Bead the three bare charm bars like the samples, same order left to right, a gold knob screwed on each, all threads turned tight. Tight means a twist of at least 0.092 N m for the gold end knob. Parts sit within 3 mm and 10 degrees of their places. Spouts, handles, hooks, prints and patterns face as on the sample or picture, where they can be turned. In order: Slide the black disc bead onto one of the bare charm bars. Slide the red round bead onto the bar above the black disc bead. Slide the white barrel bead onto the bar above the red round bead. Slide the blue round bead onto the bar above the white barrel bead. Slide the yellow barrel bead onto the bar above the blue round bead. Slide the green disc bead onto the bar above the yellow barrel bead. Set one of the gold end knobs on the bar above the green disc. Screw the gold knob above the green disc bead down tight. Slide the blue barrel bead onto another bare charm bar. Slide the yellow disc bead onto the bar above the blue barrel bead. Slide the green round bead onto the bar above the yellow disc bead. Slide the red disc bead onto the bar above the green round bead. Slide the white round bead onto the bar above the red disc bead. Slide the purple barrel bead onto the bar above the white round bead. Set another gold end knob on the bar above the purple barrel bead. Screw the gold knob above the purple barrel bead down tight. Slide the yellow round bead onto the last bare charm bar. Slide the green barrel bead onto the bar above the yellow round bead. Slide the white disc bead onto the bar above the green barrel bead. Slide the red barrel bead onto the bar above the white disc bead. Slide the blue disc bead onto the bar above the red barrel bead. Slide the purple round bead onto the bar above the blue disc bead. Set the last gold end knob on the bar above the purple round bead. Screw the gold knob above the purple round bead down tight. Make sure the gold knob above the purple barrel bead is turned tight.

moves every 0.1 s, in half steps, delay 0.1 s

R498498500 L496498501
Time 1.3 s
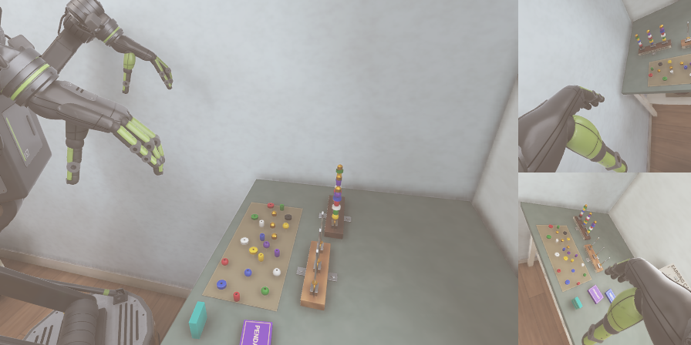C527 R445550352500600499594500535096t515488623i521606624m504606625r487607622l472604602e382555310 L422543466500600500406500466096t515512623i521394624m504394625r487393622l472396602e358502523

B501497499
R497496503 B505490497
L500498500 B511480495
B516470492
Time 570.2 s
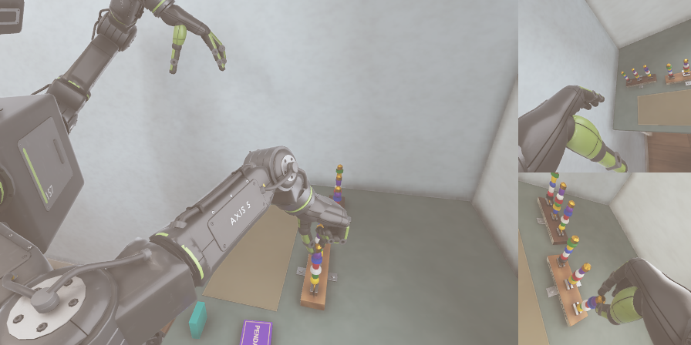C527 R526600363500600500592500540004t513533625i517560626m507545577r490541568l479540561e459558291 L464528441500600500403500477096t515512623i521394624m504394625r487393622l472396602e397507494

Rt503498500i499503500
Rt501496500i499505500r500500501
Rt498496500i501503500
Rt493499500i506501500
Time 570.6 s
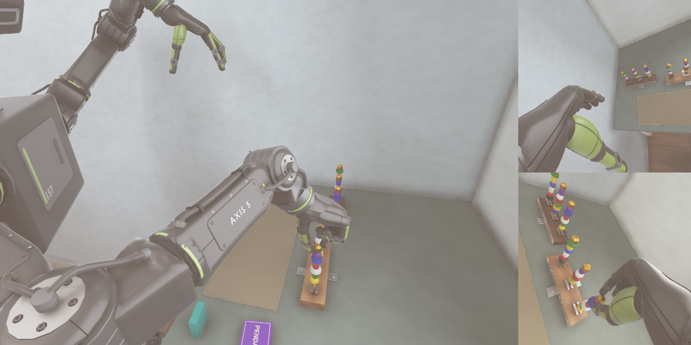C527 R526600363500600500592500540009t516530625i515563626m507545577r490541568l479540561e459558291 L464528442500600500403500477096t515512623i521394624m504394625r487393622l472396602e397507494

Rt488503500i511497500
Rt488506500i512494500
Rt493507499i507494499
Rt499507499i501494499
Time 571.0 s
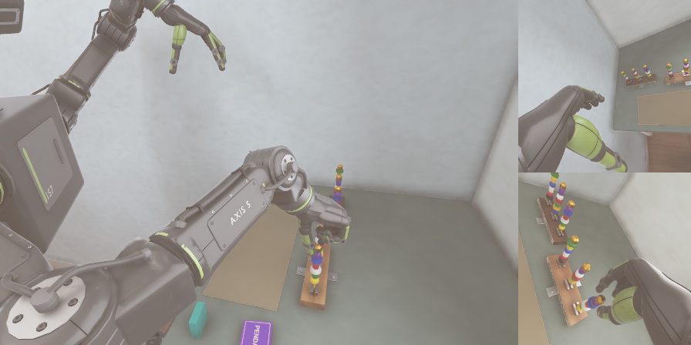C527 R526600363500600500592500540005t503532626i528560626m507545577r490541568l479540561e459558291 L464528441500600500403500477096t515512623i521394624m504394625r487393622l472396602e397507494

Rt504507500i497494499
Rt505506500i496494499
Rt505503500i497497499
Rt505502499i497499499
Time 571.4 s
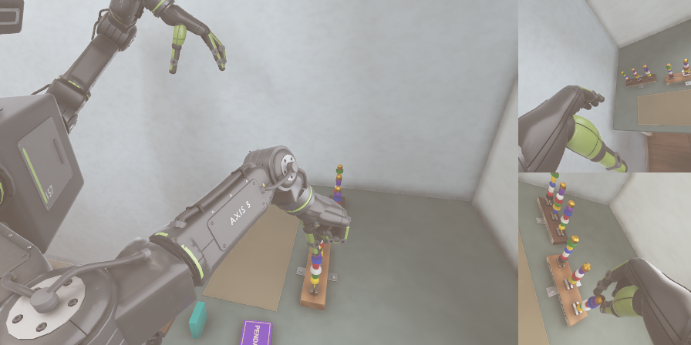C527 R526600363500600500592500540000t504538625i526554626m507545577r490541568l479540561e459558291 L464528441500600500403500477096t515512623i521394624m504394625r487393622l472396602e397507494

Rt506502499i497499499
Rt507501499i496499499
Rt508502499i496499499
Rt508502499i495499499
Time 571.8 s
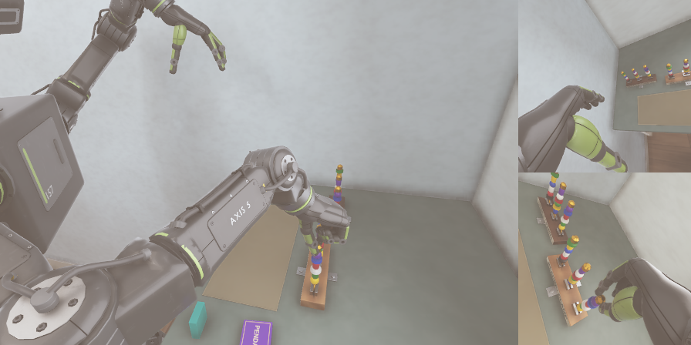C527 R526600363500600500592500540001t507535625i522557626m507545577r490541568l479540561e459558291 L464528441500600500403500477096t515512623i521394624m504394625r487393622l472396602e397507494

Rt508503499i495498499
Rt507504499
Rt506505499
Rt503499500i499502500
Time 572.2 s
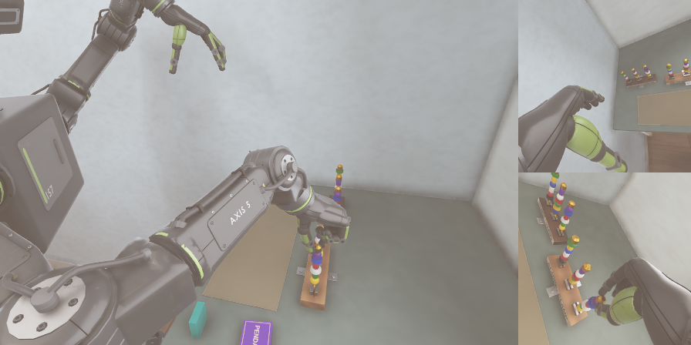C527 R526600363500600500592500540005t514533625i516559626m507545577r490541568l479540561e459558291 L464528442500600500403500477096t515512623i521394624m504394625r487393622l472396602e397507494

Rt502496500i499505500
Rt500496500
Rt496497500i504503500
Rt490501500i509499500
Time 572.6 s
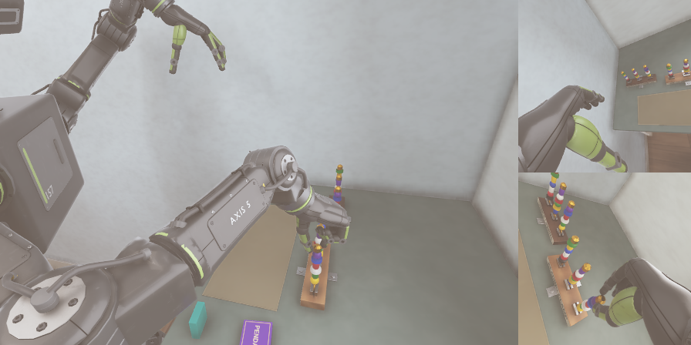C527 R526600363500600500592500540010t516529625i516564626m507545577r490541568l479540561e459558291 L464528441500600500403500477096t515512623i521394624m504394625r487393622l472396602e397507494

Rt487505500i512495500
Rt490507500i509493500
Rt496507500i503494500
Rt502507499i498494499
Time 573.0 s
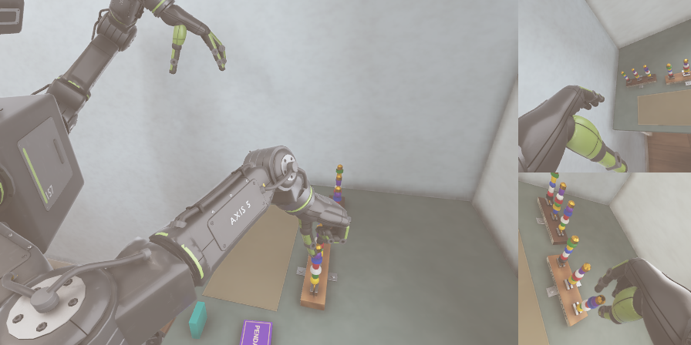C527 R526600363500600500592500540003t502534625i528559626m507545577r490541568l479540561e459558291 L464528441500600500403500477096t515512623i521394624m504394625r487393622l472396602e397507494

Rt506507499i496494499
Rt506504500
Ri498498500
Rt505502500i497499499
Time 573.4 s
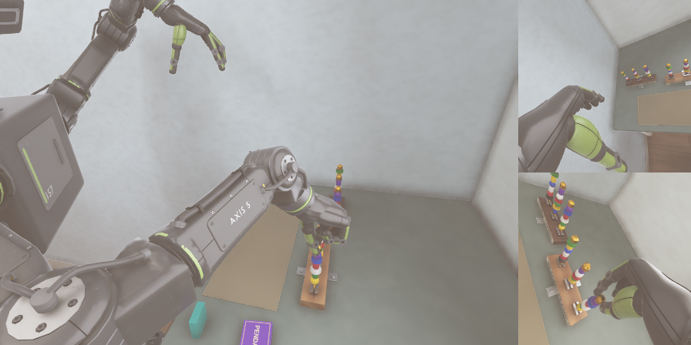C527 R526600363500600500592500540000t504537625i526555626m507545577r490541568l479540561e459558291 L464528441500600500403500477096t515512623i521394624m504394625r487393622l472396602e397507494

Rt506502499i496499499
Rt508501499i496499499
Rt509502499i496499499
Rt509503499i495498499
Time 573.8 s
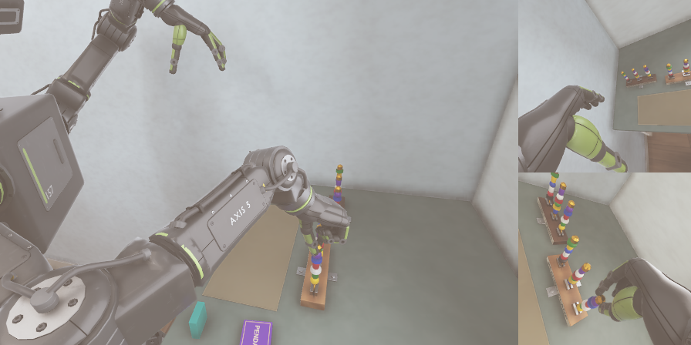C527 R526600363500600500592500540002t507535625i522557626m507545577r490541568l479540561e459558291 L464528441500600500403500477096t515512623i521394624m504394625r487393622l472396602e397507494

Rt508504499i495497499
Rt507505499
Rt504500500i498501500
Rt502497500i499504500
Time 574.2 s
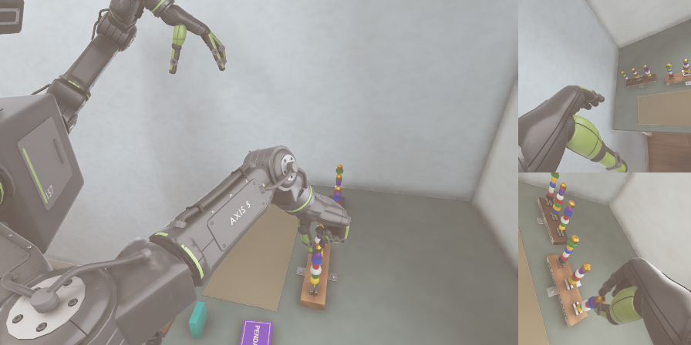C527 R526600363500600500592500540005t515533625i516560626m507545577r490541568l479540561e459558291 L464528442500600500403500477096t515512623i521394624m504394625r487393622l472396602e397507494

Rt501496500i499505500
Rt498497499i503503499
Rt492499500i508500500
Rt488504500i512497500
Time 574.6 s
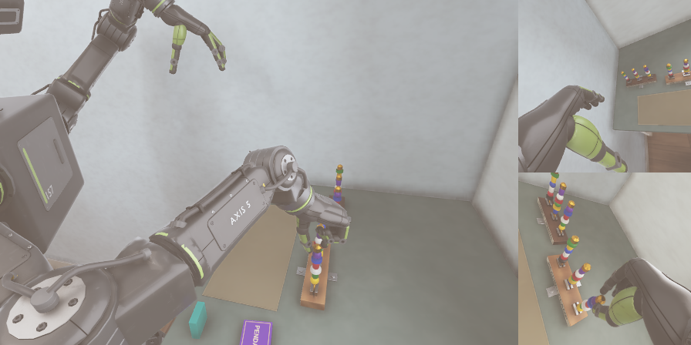C527 R526600363500600500592500540010t515529625i517564626m507545577r490541568l479540561e459558291 L464528441500600500403500477096t515512623i521394624m504394625r487393622l472396602e397507494

Rt488506500i511494500
Rt494507499i506494499
Rt500507499i499494499
Rt505507500i496494499
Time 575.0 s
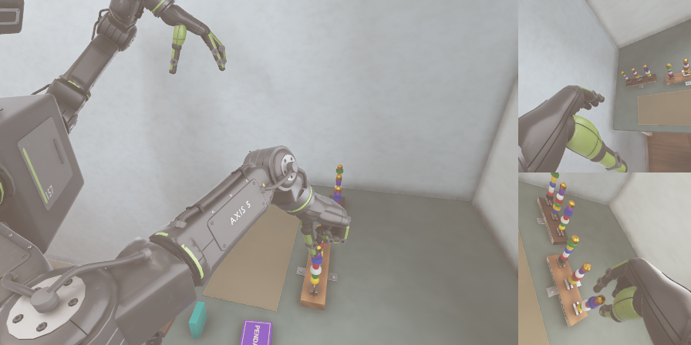C527 R526600363500600500592500540001t502535625i529558625m507545577r490541568l479540561e459558291 L464528441500600500403500477096t515512623i521394624m504394625r487393622l472396602e397507494

Rt505506500i495494499
R498498501t505503500i497497500
Rt505502500i498498500
Rt506502499i497499499
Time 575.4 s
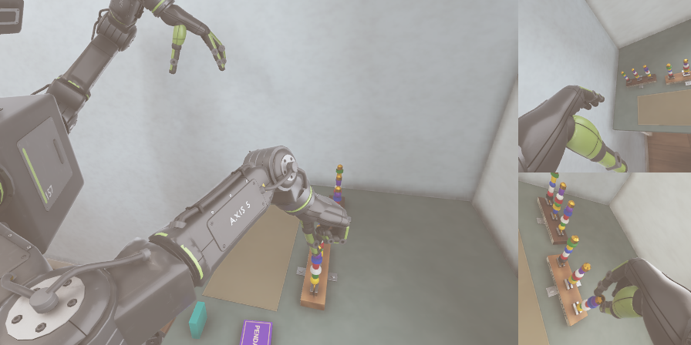C527 R526600363500600500592500540000t504537625i525555626m507545577r490541568l479540561e459558291 L464528441500600500403500477096t515512623i521394624m504394625r487393622l472396602e397507494

Rt507502500i496499499
Rt508502499i495499499
Rt509502499i495499499
Rt509503499i496498499
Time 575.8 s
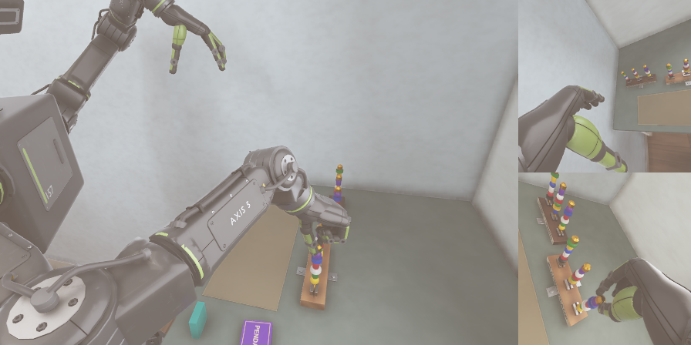C527 R526600363500600500592500540002t508534625i520558626m507545577r490541568l479540561e459558291 L464528442500600500403500477096t515512623i521394624m504394625r487393622l472396602e397507494

Rt508504499i497497499
hold
Rt503498500i499503500
Rt502496500i499505500
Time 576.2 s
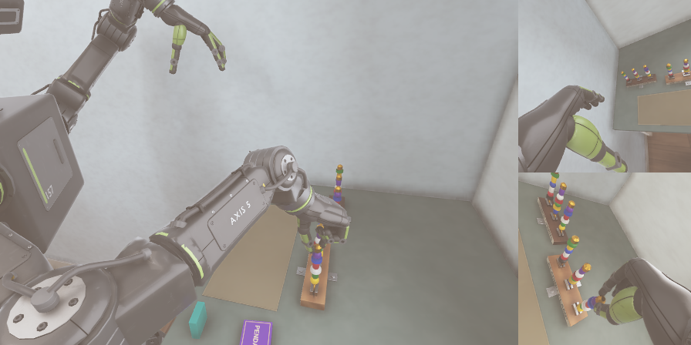C527 R526600363500600500592500540005t515533625i516560626m507545577r490541568l479540561e459558291 L464528442500600500403500477096t515512623i521394624m504394625r487393622l472396602e397507494

Rt499496500i500505500
Rt494498500i505502500
Rt489502500i510498500
Rt487506500i512494500
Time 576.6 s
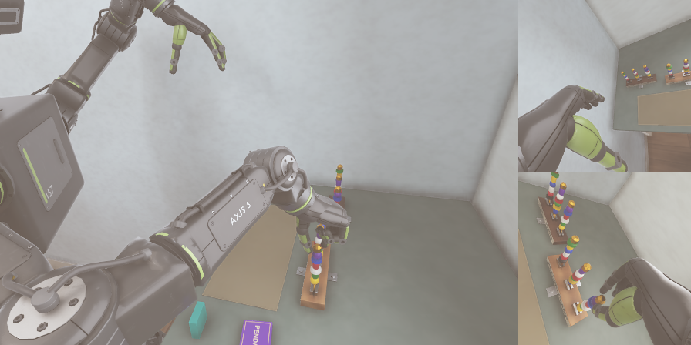C527 R526600363500600500592500540011t512529625i519564626m507545577r490541568l479540561e459558291 L464528441500600500403500477096t515512623i521394624m504394625r487393622l472396602e397507494

Rt491507499i508493499
Rt498507499i502494499
Rt503507499i497494499
Rt506506500i496494499
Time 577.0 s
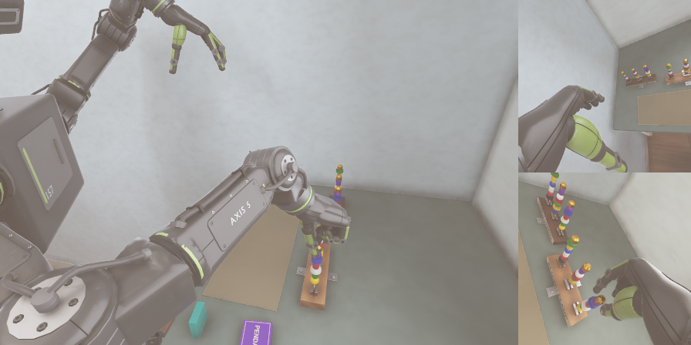C527 R526600363500600500592500540000t502536625i528557625m507545577r490541568l479540561e459558291 L464528441500600500403500477096t515512623i521394624m504394625r487393622l472396602e397507494

Rt506504500i497496499
Rt505503500i498498500
Rt505502500i497499500
Rt506501499i496499499
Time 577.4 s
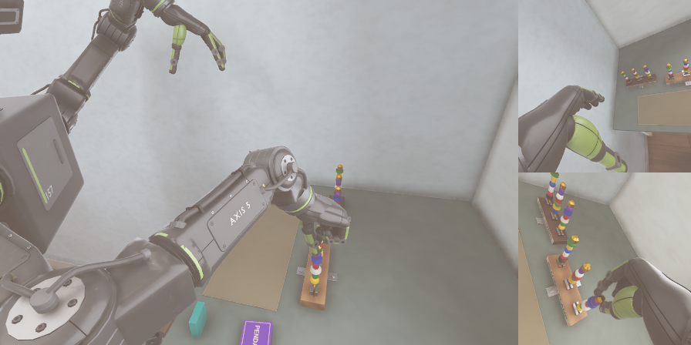C527 R526600363500600500592500540000t505537625i525555626m507545577r490541568l479540561e459558291 L464528441500600500403500477096t515512623i521394624m504394625r487393622l472396602e397507494

Rt508501499i496499498
Rt509502499i495499499
Rt509503499i495498499
Rt508504499i495497499
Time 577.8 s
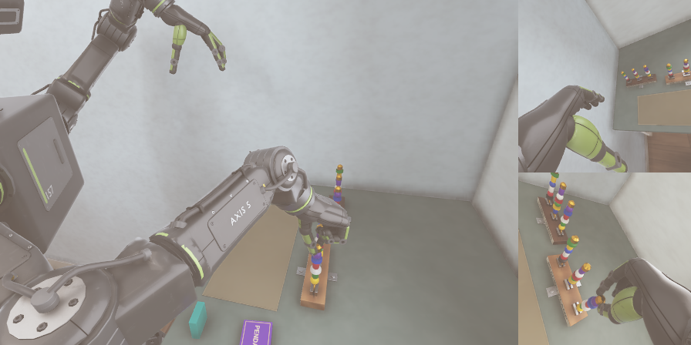C527 R526600363500600500592500540003t509534625i520559626m507545577r490541568l479540561e459558291 L464528441500600500403500477096t515512623i521394624m504394625r487393622l472396602e397507494

Rt507505499
Rt504499500i499501500
Rt502496500i499504500
Ri500505500
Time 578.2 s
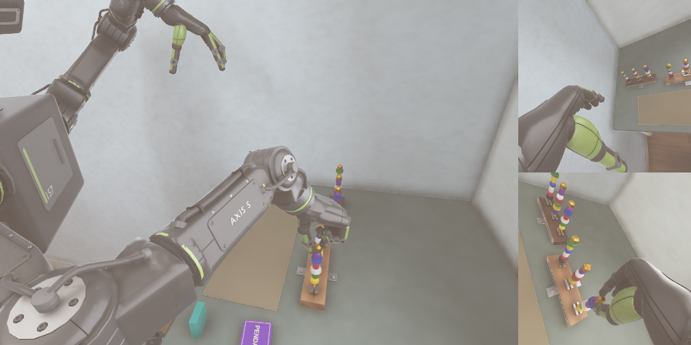C527 R526600363500600500592500540006t516532625i515560626m507545577r490541568l479540561e459558291 L464528441500600500403500477096t515512623i521394624m504394625r487393622l472396602e397507494

Rt496497500i503503500
Rt491501500i509500500
Rt487504500i512496500
Rt489507500i510494500
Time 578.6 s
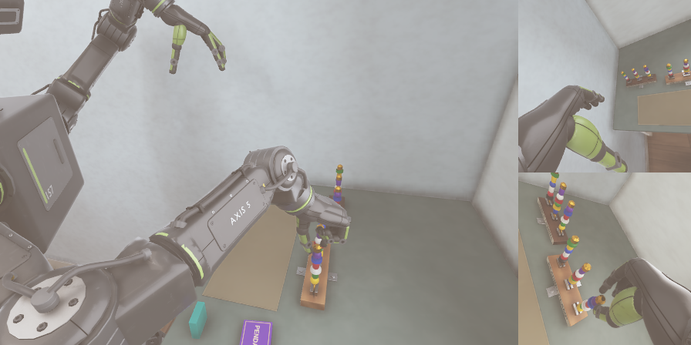C527 R526600363500600500592500540010t510529625i522563626m507545577r490541568l479540561e459558291 L464528441500600500403500477096t515512623i521394624m504394625r487393622l472396602e397507494

Rt495507500i504494500
Rt502507499i499494499
Rt505507499i496493498
Rt506504500i496495499
